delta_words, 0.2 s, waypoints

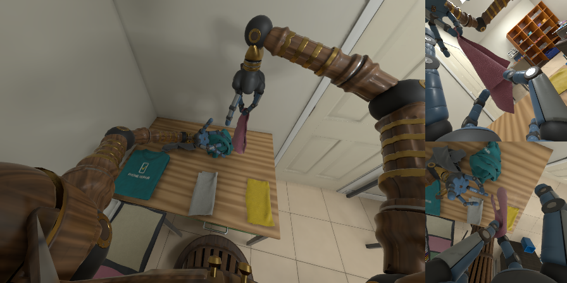R 139 393 531, 0 100 0, 76 0 -65, 0, tips 0 -4 181, 115 0 177, -8 12 181, -116 0 177. L 47 625 546, 88 -31 -37, -39 0 -92, 50, tips 0 35 179, 146 0 157, 0 -35 179, -146 0 157. Base. Head 11 49. Camera 1672, 0 76 65, 100 0 0

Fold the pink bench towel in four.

R right 0 open 1t500514493i501500500m508478487 L right 0 close 1t500500500i500500501m500499499r500500500 B500500500
